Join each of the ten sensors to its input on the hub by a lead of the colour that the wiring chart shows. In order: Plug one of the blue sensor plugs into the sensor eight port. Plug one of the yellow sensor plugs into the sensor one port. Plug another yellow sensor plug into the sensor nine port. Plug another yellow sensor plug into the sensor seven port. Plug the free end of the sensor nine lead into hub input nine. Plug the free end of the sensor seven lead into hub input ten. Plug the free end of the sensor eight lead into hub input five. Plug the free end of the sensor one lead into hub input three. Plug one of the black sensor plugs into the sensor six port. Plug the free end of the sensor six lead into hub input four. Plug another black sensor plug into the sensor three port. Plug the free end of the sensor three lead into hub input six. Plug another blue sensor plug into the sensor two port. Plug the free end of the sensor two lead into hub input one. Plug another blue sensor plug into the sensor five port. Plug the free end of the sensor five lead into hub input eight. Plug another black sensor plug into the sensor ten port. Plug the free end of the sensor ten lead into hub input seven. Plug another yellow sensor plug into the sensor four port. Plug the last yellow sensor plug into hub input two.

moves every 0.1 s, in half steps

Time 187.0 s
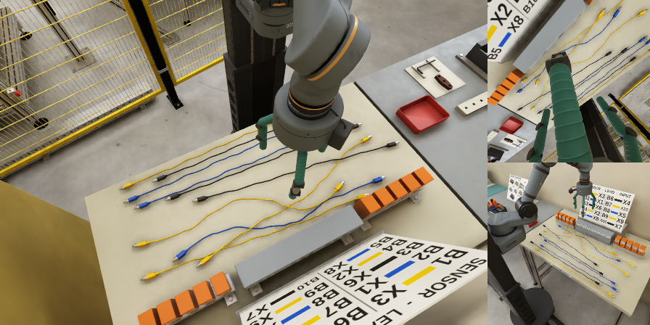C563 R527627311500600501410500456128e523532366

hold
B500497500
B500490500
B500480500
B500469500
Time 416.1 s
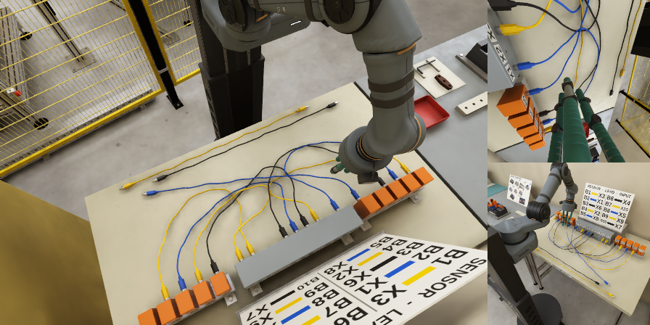C563 R566674333500597525413487548030e544558344

R450498532502538500500e454470504
R452498531502538500500
R451500529502536500500
R449500530502536500500
R449500530502536500500
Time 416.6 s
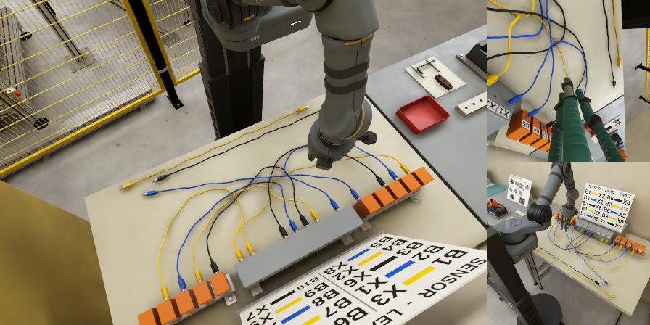C563 R552674341509597524435487575030e531550345

R449500528500536500500
R449500528500536502500
R449500528502536502500
R449502528502536500500
R447502528500536500500
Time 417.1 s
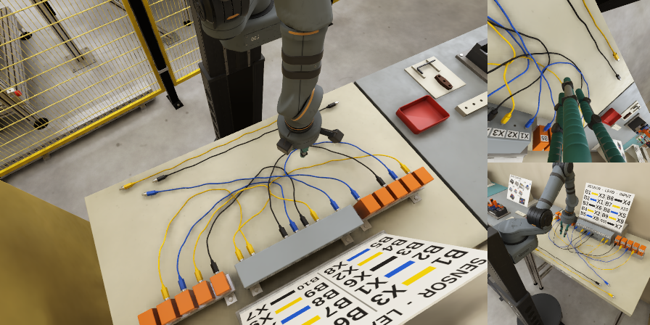C563 R538674349516597520465487593030e518546348

R447500528500536500500
R449500530502536500500
R449502530502536500500
R449502528500536500500
R449500528500536500500
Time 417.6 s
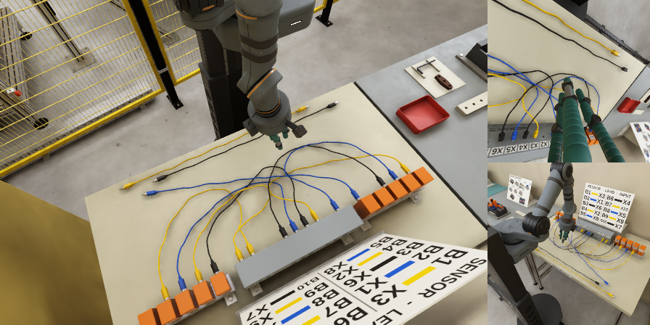C563 R524674356522597513498487599030e503545357

R449500528500536500500
R452500525502538500500
R456500522502536498500
R463500519500530500500
R471500515500524500500
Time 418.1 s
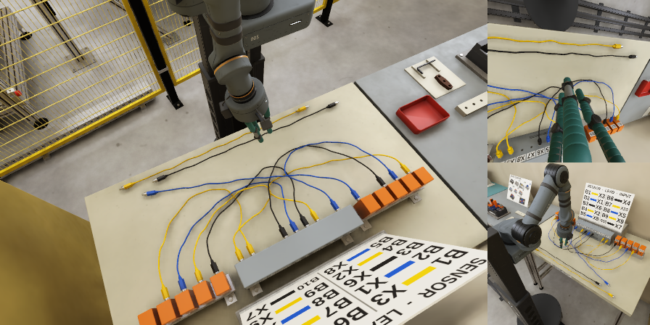C563 R512674363525597505530487595030e489545369

R483500508500514500500
hold
R500502500
hold
hold
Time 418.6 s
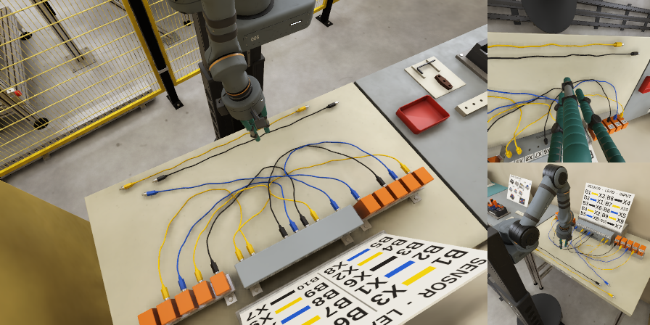C563 R511675363525597504534487593030e487545371

B500499500
B500495500
B500486500
B500474500
B500463500
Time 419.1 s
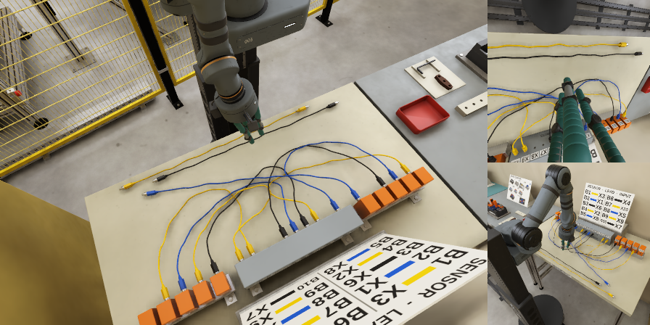C563 R505674360525597504534488593030e482545368

B500454500
B500446499
B500440499
B500437500
B500435500
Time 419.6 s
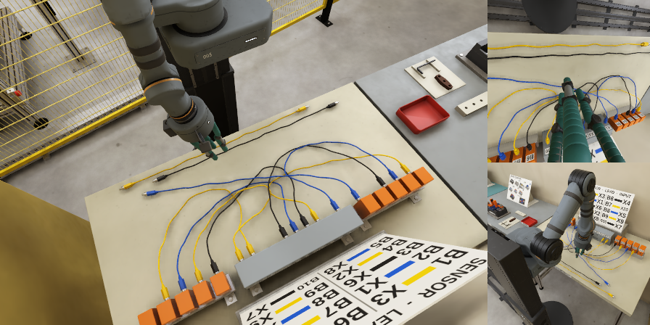C563 R476675346525597504534487593030e455545355

B500434499
B500436499
B500440500
B500446500
B500454500
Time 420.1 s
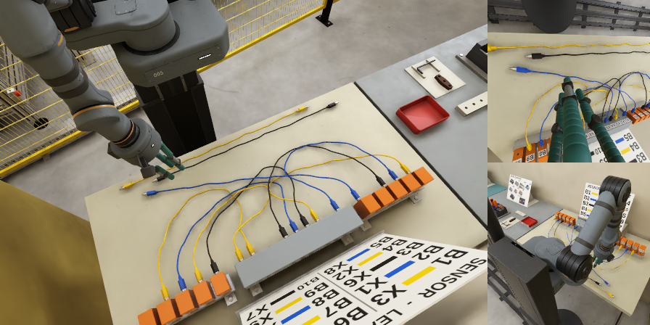C563 R446675331526597504534487593030e425545340

B500463500
B500473500
B500483500
hold
hold
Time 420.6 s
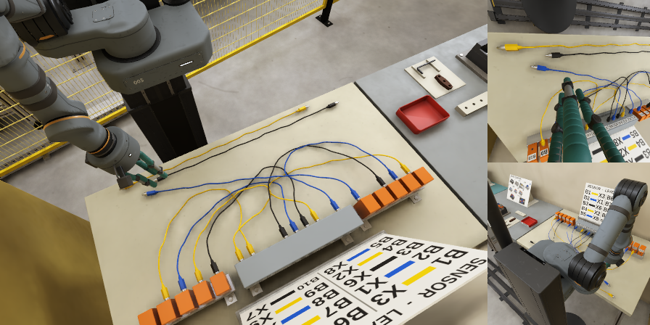C563 R436675326526597504534487593030e413545334

R502504502 B500500500
R492522500
R477542497
R472554496500498500500
R475560497
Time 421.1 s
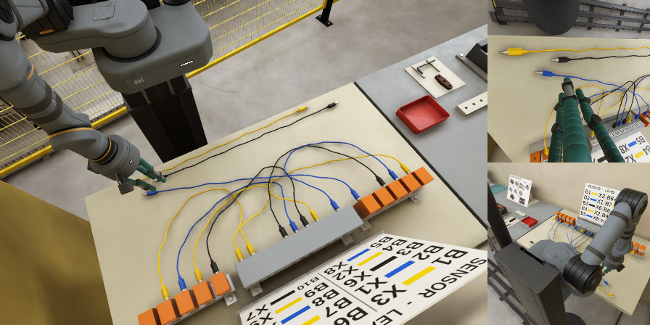C563 R432684326525597505533487594030e411553332

R475562497e484560475
R475560497
R481552496500498500500e489550480
R487542499e495542485
R494528499e498528492
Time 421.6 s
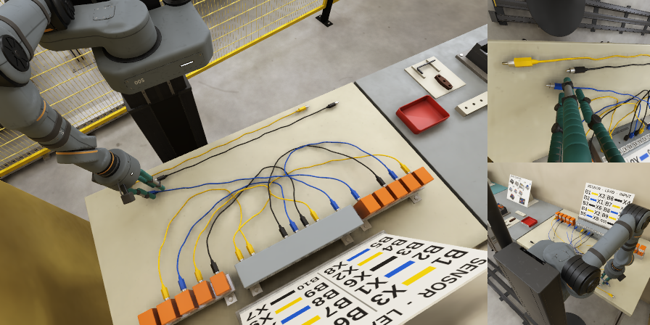C563 R427699326525597506532486594030e407567326

R496516499e499516494
R498506498498500500500e500506500
Re500502502
R500500500
R500500500500500500480
hold
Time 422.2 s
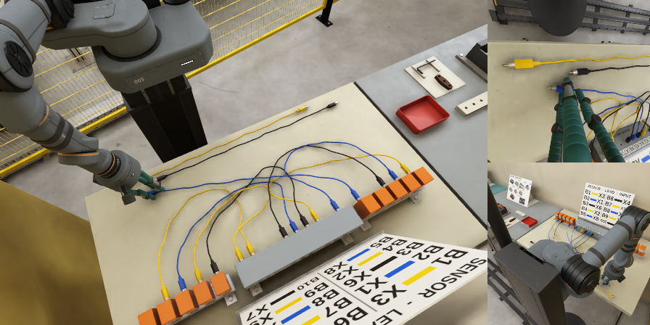C563 R427700326525597505532487594030e407570325

hold
hold
hold
hold
hold
hold
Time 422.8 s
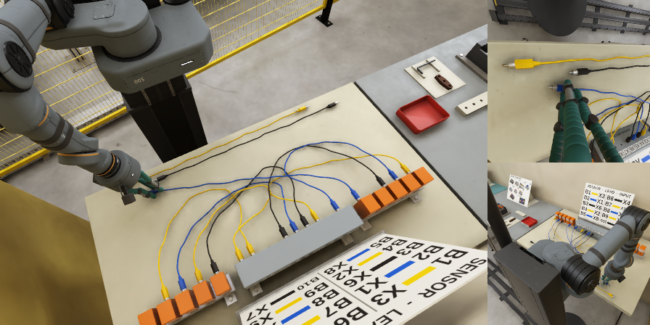C563 R427700326525597505532487594020e407570325

hold
hold
hold
hold
R500486500
R502470500
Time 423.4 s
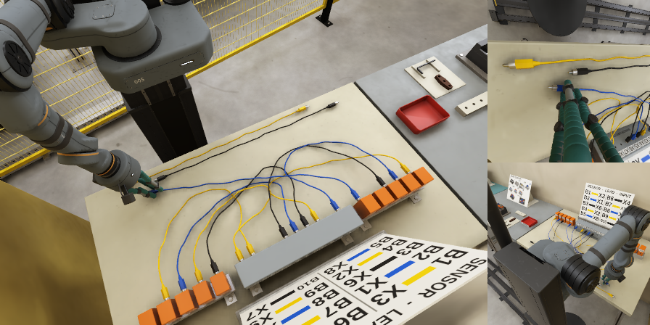C563 R427699326525597505532487594019e407568325

R504454499500490500500
R506444501500478500500
R516438497500470500500
R529438491502466500500
R542446486502464502500
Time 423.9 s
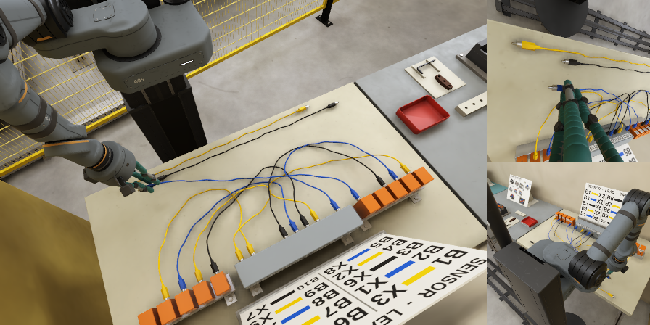C563 R430683325524597509512488598019e410553323

R554458484502462502500
R562470482502462502500
R567480479500464500500
R569488476500464500500
R569492476500464500500
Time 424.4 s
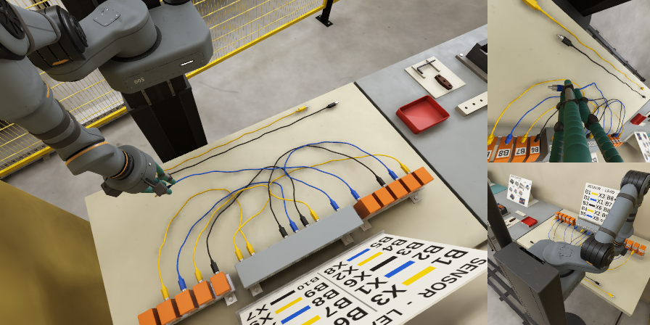C563 R447676319519597517478487597019e429546313

R569494476500464500500
R569494476500464500500
R569496476498464500500
R570498476498464500500
R569500476500464500500
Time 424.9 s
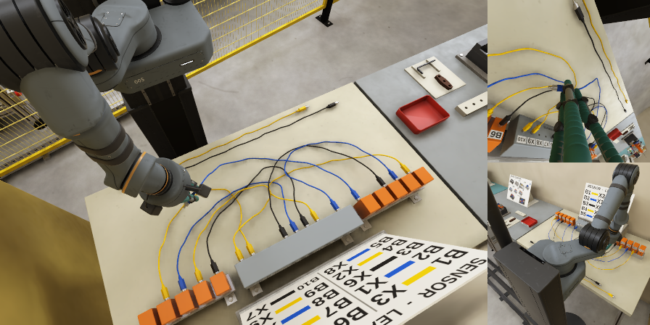C563 R465674313512597523447487584019e450545307

R566500475500464500500
R566500473498464500500
R566502475498464500500
R567504477498464500500
R568504475500464498500
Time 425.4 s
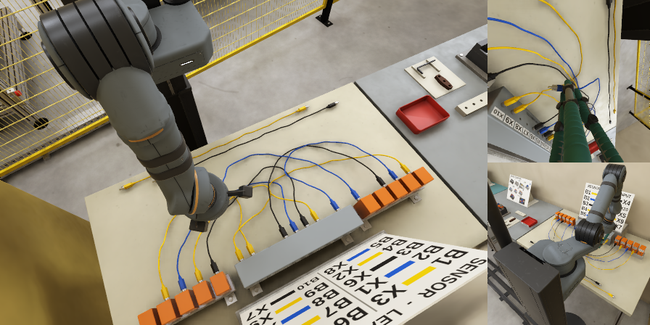C563 R484675306503597526422486561019e467550308

R568504473500464498500
R566508473500464498500
R564516473498464498500
R559524472498464500500
R545534473500466500500
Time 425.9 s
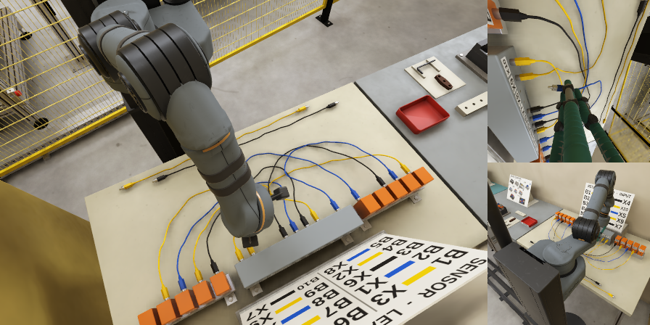C563 R501678299494596526406486531019e481561308

R529542475500466498500
R518538478498470498500
R508526482498478498500
R504514491498488498500
hold
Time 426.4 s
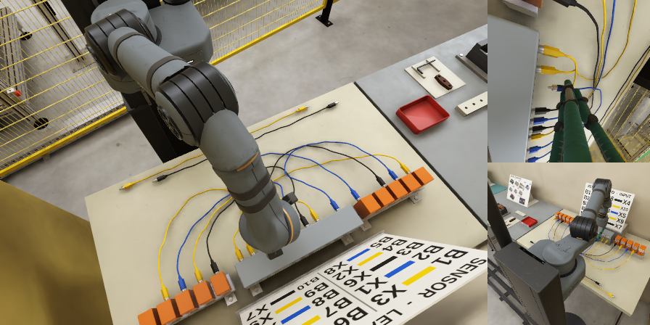C563 R506687294489596524401487508019e487572306

hold
hold
R505498485502498500500
R511498469
R511500469500498500500
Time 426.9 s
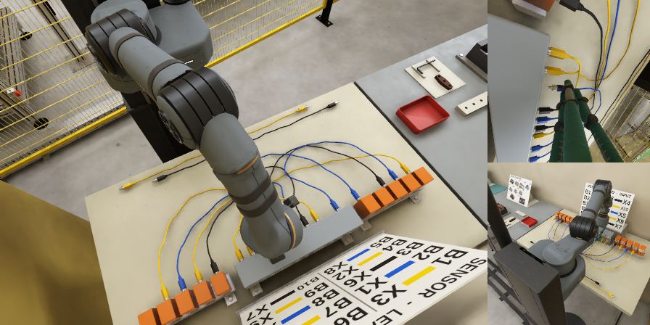C563 R507686291489596524401487507019e487574305

R509502477
R510500481
R510498479
R511500477
R511500475
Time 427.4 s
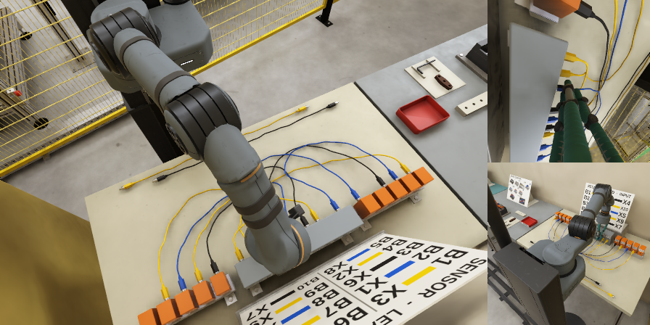C563 R509686287488596525401486506019e488580304

R511500475
R510500479
R503500493
R498500502
R499498504
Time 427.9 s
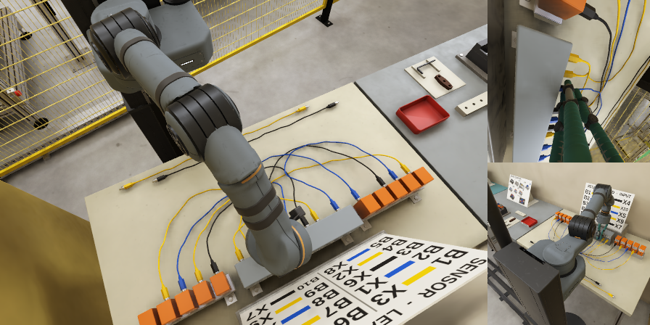C563 R509687285489597524401487506019e488579304

R499498504
hold
hold
R499500504502500502510
R499500504502500502506
R499500504500500500500
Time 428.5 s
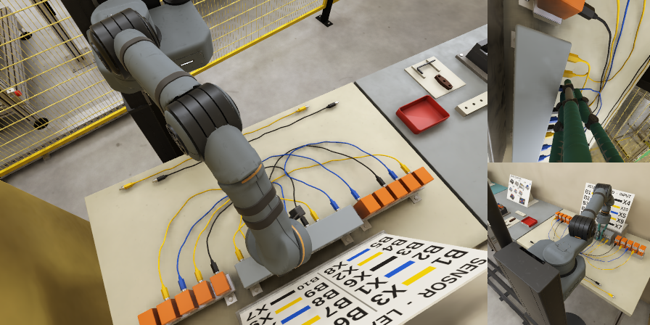C563 R509686286488596524401487506023e488579304

hold
R498490500
R499474504
R493458516500506500500
R485446532500516500500
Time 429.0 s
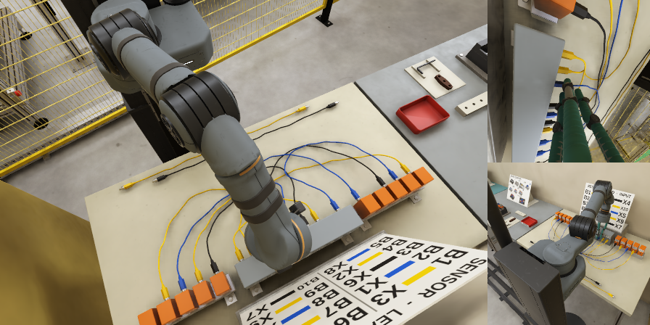C563 R509681288489597523401487508025e487573306

R484454530500518500500
R491478516502510502500e500472508
Re513494503
hold
Re516498507
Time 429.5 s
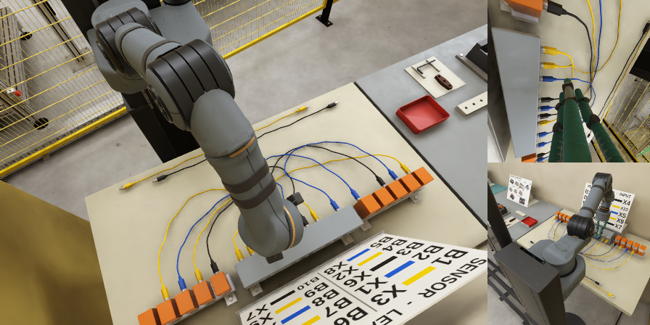C563 R507676291491596525402487516025e486564308

hold
Re515500511
hold
Re513504513
Re514508515
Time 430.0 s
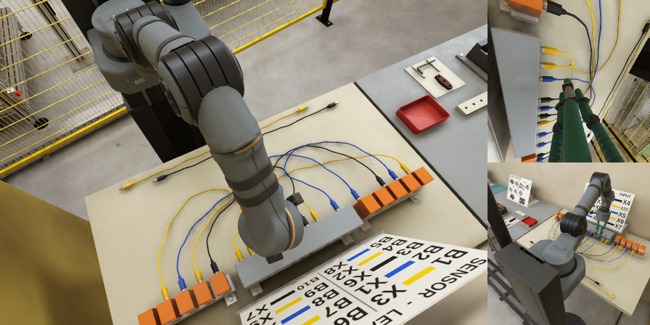C563 R507675291491596525402487516025e490565310

Re510508516
R500500500498500500505e510510516
R487496513500510500500e497490521
R464492539500524500500
R446490553500534500500
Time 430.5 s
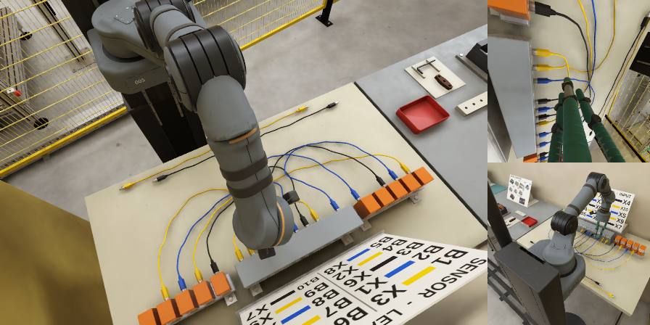C563 R503675295494596526404487524030e489562315

R441492556500536500500
R440496552500536502500
R442498552500538502500
R440498550500538502500
R438500551502536502500
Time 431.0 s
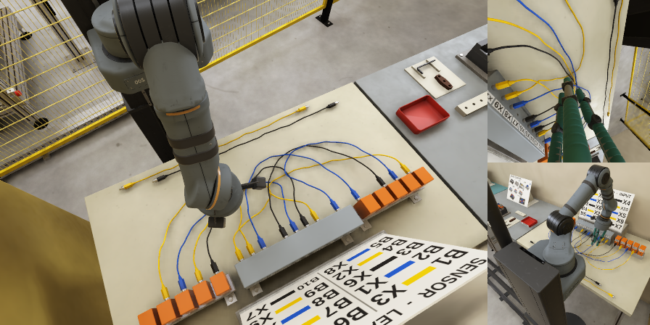C563 R487674310503597525418488557030e477551320

R438500551502536502500
R439502548500536502500
R439502548500536502500
R438502551502536500500
R438504551502536500500
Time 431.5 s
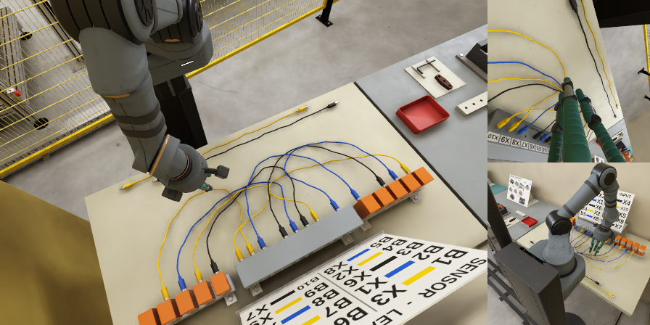C563 R470674324512597523443488581030e461546324

R437504549500536502500
R439506548500536502500
R439510548502536502500
R439514548502536502500
R439520548500534502500
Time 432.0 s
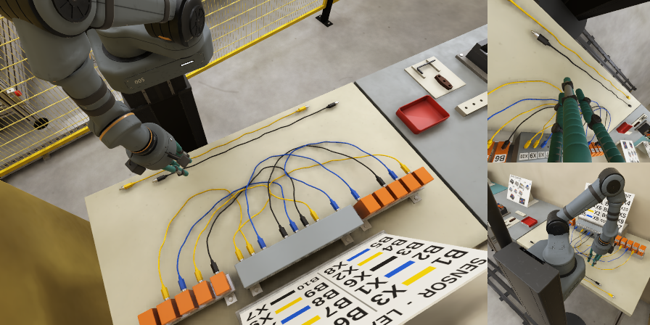C563 R453676337520596518475488596030e441546330

R444528543500534502500
R453538537502536502500
R463540529502532502500
R474534520500526502500
R484522512500516502500
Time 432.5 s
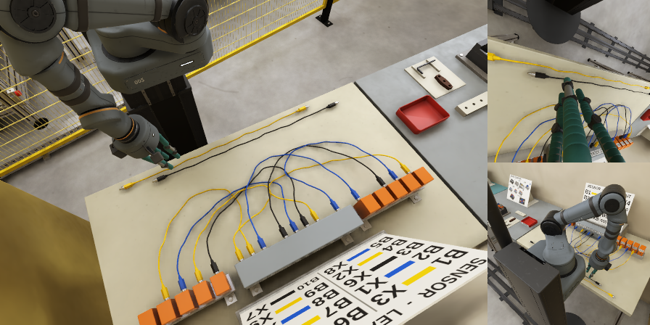C563 R441685346524596511505487599030e425555340

R493508506500506502500
hold
R502500498500500502500
hold
hold
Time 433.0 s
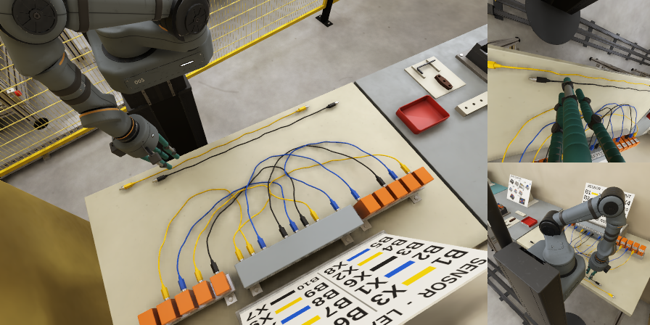C563 R440686346524597511508487599030e425556341

R492508494
R482522482
R473534473500498500500
R471542470
R474542477500498500500
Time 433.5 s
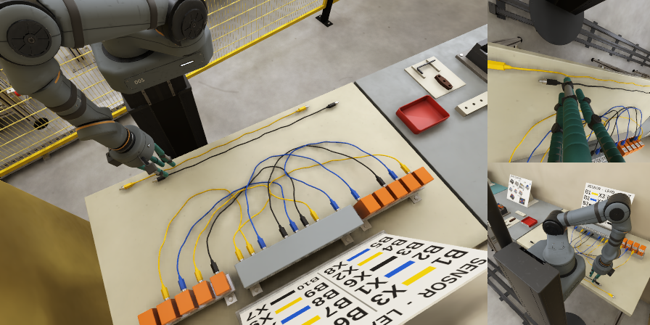C563 R436693341523597511507487599030e420563335

R483538487
R490528494
R497518497
R500510498
hold
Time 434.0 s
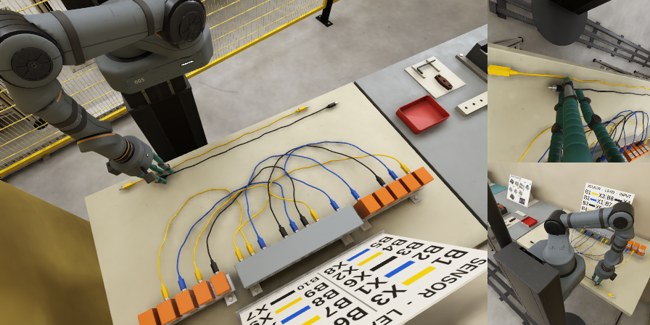C563 R433700340523597512506487599030e417569332

R500504498500500500480
hold
R500502500
hold
hold
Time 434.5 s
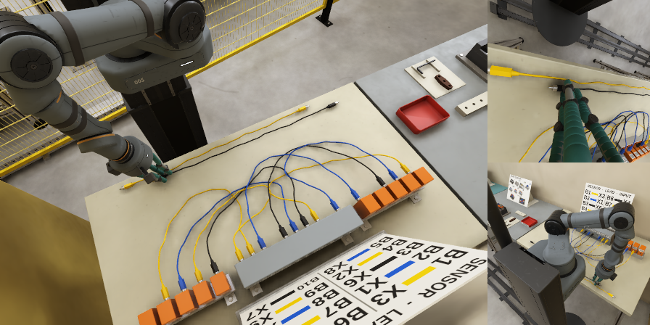C563 R433700339523597512506487599020e417569332

hold
hold
hold
R500486500
R500468500500498500500
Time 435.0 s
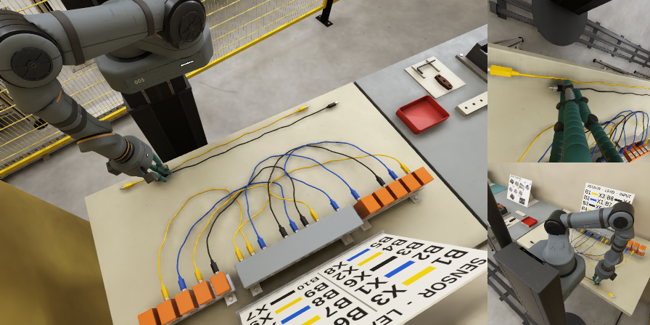C563 R433699340523597512506487599019e417568333

R499450496500488502500
R500438490500480502500
R501432475501472504500
R500434463503466503500
R498446447503464503500e534448451
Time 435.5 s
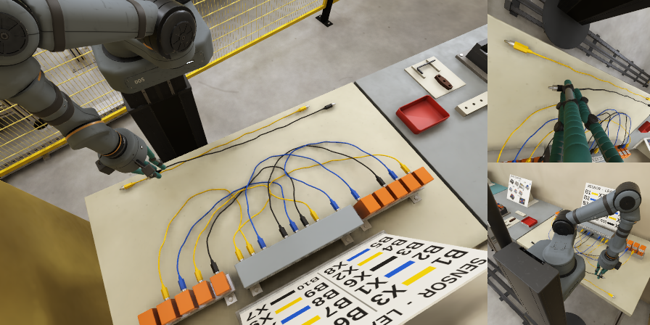C563 R433682335517597516487486598019e421551324

R497460433502464502500e549466471
R498472427501464504500e549480471
R499482422501464504500e544496468
R498490416501466504500e538504467
R497494415499466504500
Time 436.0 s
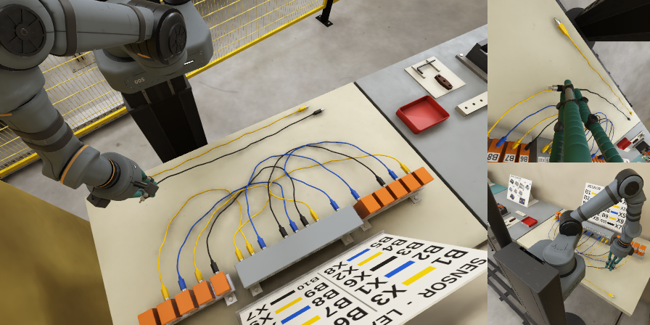C563 R433675315507597522455483588019e434547315

R498498418499464504500
R499498420499464504500
R498498418499466504500
R498500418501466504500
R498502418501464506500
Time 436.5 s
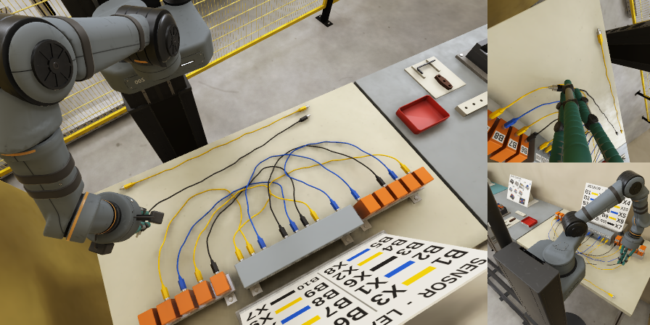C563 R432674293496597524430480568019e441552306

R498504418499464506500
R498506418499464504500
R498508418499464504500
R501514420499466504500
R501522424499466504500
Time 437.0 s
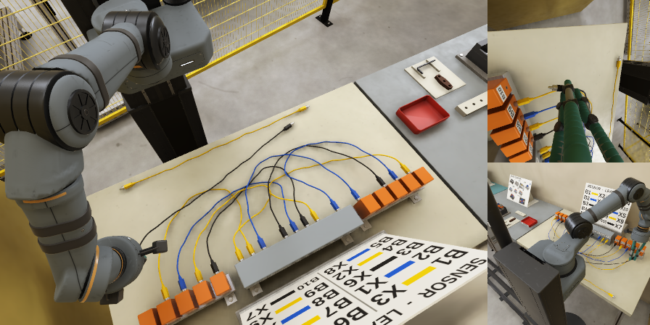C563 R432676271483596521412476541019e445563296

R504536438499464504500
R506544454499464504500
R507540468497470503500
R507530478498478502500
R504514489498488500500
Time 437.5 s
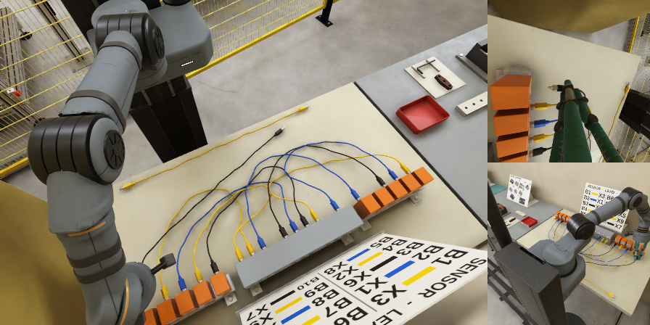C563 R433686259474595516405472514019e449576291

R502504498498496500500
hold
hold
hold
R502500498
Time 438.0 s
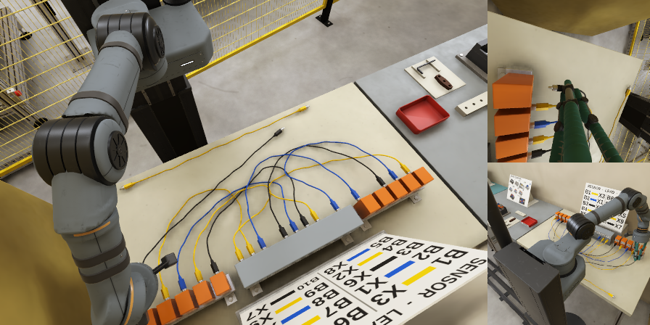C563 R434686258474595514405472513019e450576291

R506500482502498502500
R513500468504498501500
R513502468
R511502477
R510500481
